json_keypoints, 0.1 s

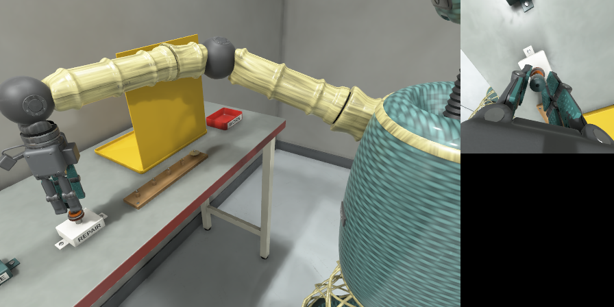R 805 144 100, 0 -1 -100, 46 -89 1, 31. Base. Camera 334 537 502, 21 -83 -52, -98 -22 -4
{"arm": {"points": [804.7, 144.6, 220.2, 793.2, 166.7, 100.0, 816.8, 121.0, 100.3]}, "base": [0.0, 0.0, 0.000]}

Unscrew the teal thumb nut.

{"arm": {"points": [804.7, 145.1, 220.6, 803.5, 172.3, 100.5, 805.8, 116.4, 100.8]}, "base": [-0.2, 0.0, 0.000]}
